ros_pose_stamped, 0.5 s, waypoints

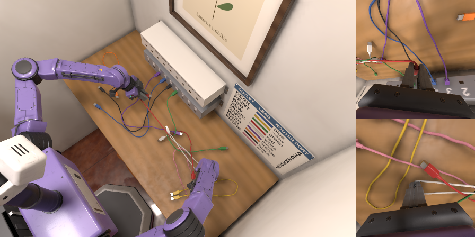R 550 -201 17, 10 2 -99, -18 98 1, 4. L 548 258 130, 38 -24 -89, 53 85 -1, 14. Base. Camera 290 -302 1220, 26 31 -91, 78 -63 1
right_pose: {position: {x: 0.5505, y: -0.2015, z: 0.0171}, orientation: {x: -0.092, y: 0.994, z: 0.008, w: 0.053}}
right_gripper: {position: 0.0038}
left_pose: {position: {x: 0.5484, y: 0.2579, z: 0.1301}, orientation: {x: 0.265, y: 0.936, z: -0.066, w: 0.221}}
left_gripper: {position: 0.0139}
base: {forward: 0.0000, left: 0.0000, turn_left: 0.000}

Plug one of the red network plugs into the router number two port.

right_pose: {position: {x: 0.5504, y: -0.2041, z: 0.0163}, orientation: {x: -0.092, y: 0.994, z: 0.003, w: 0.053}}
right_gripper: {position: 0.0000}
left_pose: {position: {x: 0.5896, y: 0.3438, z: 0.1435}, orientation: {x: 0.064, y: 0.966, z: -0.013, w: 0.249}}
left_gripper: {position: 0.0000}
base: {forward: 0.0001, left: 0.0000, turn_left: 0.000}
